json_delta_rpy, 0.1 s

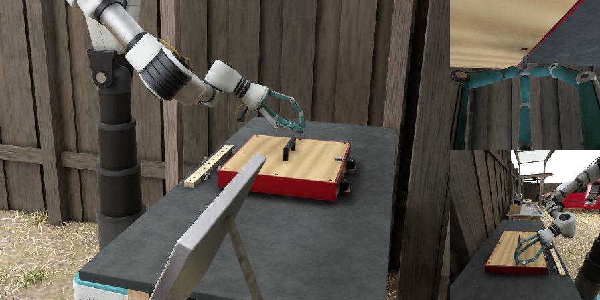R 553 164 103, 80 28 -54, -2 90 44, 10, tips 0 -16 199, 13 7 199, -3 2 198. Base. Camera 883 -1418 521, -33 90 -30, 94 34 0

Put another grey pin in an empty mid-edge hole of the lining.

{"arm": {"grip": 0.00}}
